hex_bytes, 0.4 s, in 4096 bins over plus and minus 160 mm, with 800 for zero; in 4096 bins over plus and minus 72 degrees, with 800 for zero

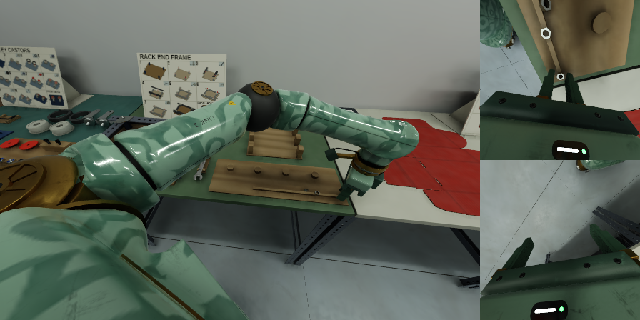R 486 239 -226, 1 100 0, -74 1 67, 110. L 314 421 267, 0 100 0, 60 0 80, 22. Base. Head 42 46. Camera 446, 0 72 70, 100 0 0

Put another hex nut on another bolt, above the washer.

8008008008008008000007FF80281A800800800CCE800800800800800
